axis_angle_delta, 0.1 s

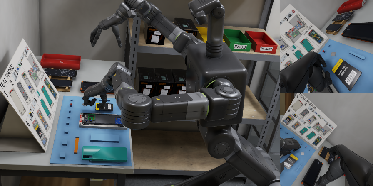R 451 -225 253, 0 0 -100, 100 0 0, 96, tips 15 -12 123, 21 106 124, 4 106 125, -13 107 122, -28 104 102. L 496 -63 26, -1 1 -100, -92 39 1, 7, tips 18 -31 106, 18 -63 108, 6 -44 74, -10 -40 66, -21 -39 59. Base. Camera 548 1324 886, -15 -86 -48, -99 11 11

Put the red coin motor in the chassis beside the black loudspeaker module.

right position: 0.0 0.0 0.0
left position: 4.1 -2.0 0.0; rotation: -0.03 -0.04 -1.00 9.6; gripper: 0.7; thumb: 0.0 0.0 0.0; index: 0.0 0.1 0.0; middle: 0.0 0.0 0.0; ring: 0.0 0.0 0.0; little: 0.0 0.0 0.0
base: 0.0 0.0 0.0
